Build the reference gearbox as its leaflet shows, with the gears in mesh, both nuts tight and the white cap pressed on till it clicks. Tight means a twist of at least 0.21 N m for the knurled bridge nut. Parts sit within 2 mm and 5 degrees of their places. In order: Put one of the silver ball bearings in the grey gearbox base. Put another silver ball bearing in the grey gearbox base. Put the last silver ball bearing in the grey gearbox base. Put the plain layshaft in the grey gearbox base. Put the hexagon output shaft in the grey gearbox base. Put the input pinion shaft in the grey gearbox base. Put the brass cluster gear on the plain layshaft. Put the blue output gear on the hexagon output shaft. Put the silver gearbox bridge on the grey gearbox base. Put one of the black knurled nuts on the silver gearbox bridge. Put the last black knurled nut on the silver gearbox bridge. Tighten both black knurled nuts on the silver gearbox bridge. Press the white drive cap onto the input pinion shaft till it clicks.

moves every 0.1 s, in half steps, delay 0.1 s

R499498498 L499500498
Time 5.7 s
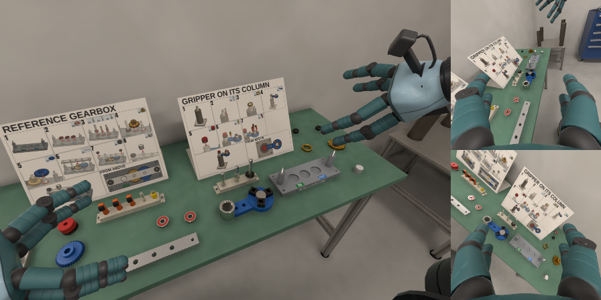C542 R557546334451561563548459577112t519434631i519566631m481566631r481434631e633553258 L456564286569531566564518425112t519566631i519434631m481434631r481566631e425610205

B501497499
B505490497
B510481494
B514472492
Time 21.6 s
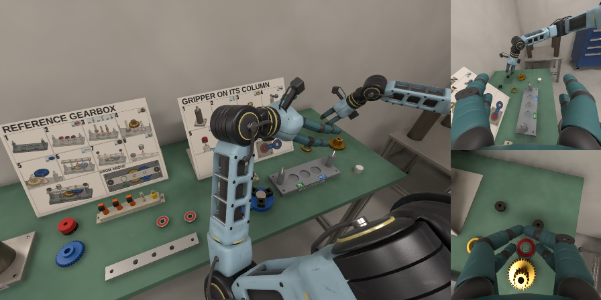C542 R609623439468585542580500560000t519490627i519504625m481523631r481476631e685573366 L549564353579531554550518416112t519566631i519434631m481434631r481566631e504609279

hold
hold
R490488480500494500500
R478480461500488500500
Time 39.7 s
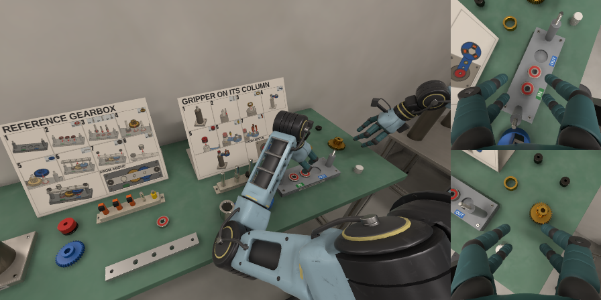C542 R627617402461588528558500582047t519468631i519531631m481531631r481469631e711556343 L558617373534588534572500430057t519537631i519464631m481464631r481536631e507605295

L372482450500466500500e445492423
L368496449501466502500e447490411
L366506450499466503500e454488406
L366512450498466501500e460484404
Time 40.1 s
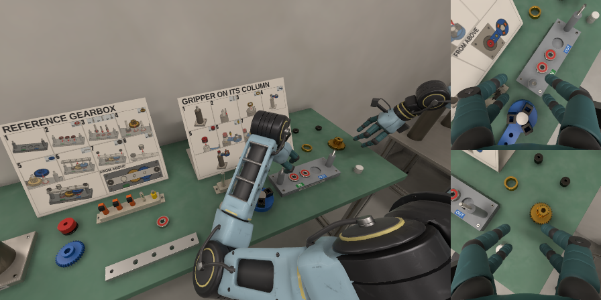C542 R627617402461588528558500582047t519468631i519531631m481531631r481469631e711557343 L539613366528587540583500444058t519537631i519464631m481464631r481537631e498603283

L366516450498466501500e466480404
L366518450498464501500e470478404
L366518450499464503500e479478409
L368518449499464503500e486478415
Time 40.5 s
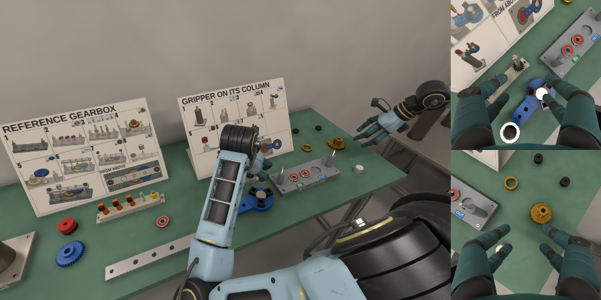C542 R627617402461588528558500582047t519468631i519531631m481531631r481469631e711556343 L517615359520587544592499461058t519537631i519464631m481464631r481537631e492601267

L366518450499466503500e492480421
L366520450501466502500e498482430
L366520450501464502500e501486439
L366520450499464503500e506490450
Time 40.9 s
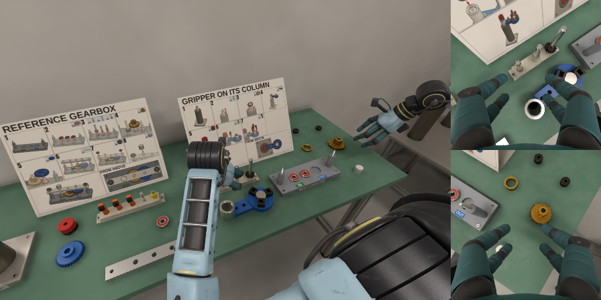C542 R627617402461588528558500582047t519468631i519531631m481531631r481469631e711556343 L495618352511587547598499479058t519537631i519463631m481464631r481537631e490598254

L368520449499464503500e506492461
L368522449499464503500e507494469
L368526449499464503500e506496476
L373530452498464501500e505498485
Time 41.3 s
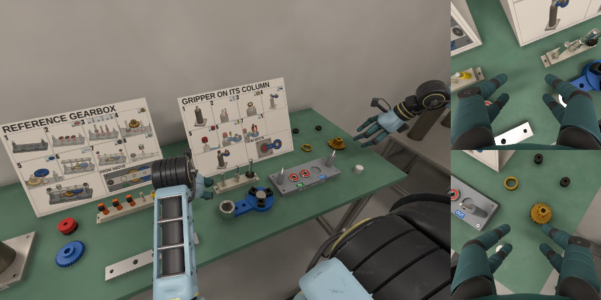C542 R627617402461588528558500582047t519468631i519531631m481531631r481469631e711557343 L474621344501587549600499499058t519537631i519463631m481464631r481537631e491596247

L383532456498464501500e503500490
L408534464499464503500e506504493
L433534473499466503500
L461524483501476502500
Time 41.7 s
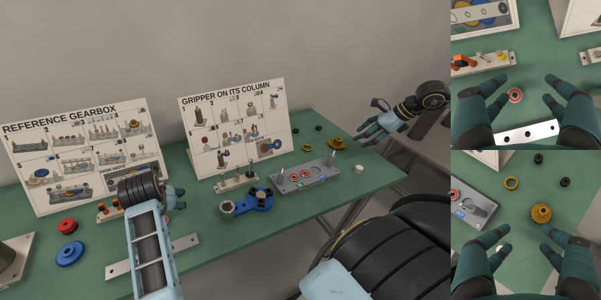C542 R627617402461588528558500582047t519468631i519531631m481531631r481469631e711557343 L455626338492588548598499518058t519537631i519463631m481464631r481537631e492596245

L481514490501486502500
hold
hold
hold
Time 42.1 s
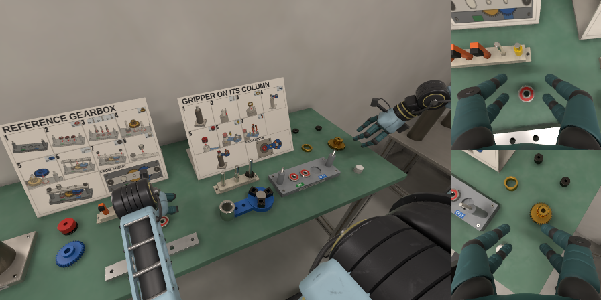C542 R627617402461588528558500582047t519468631i519531631m481531631r481469631e711557343 L449629336487587547596499528058t519537631i519463631m481464631r481537631e493597245

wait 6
L502500499
hold
hold
L503510501t500495500i500504500m500504500r500495500
L503524503
L503534503t500499500i500503500m500503500r500497500
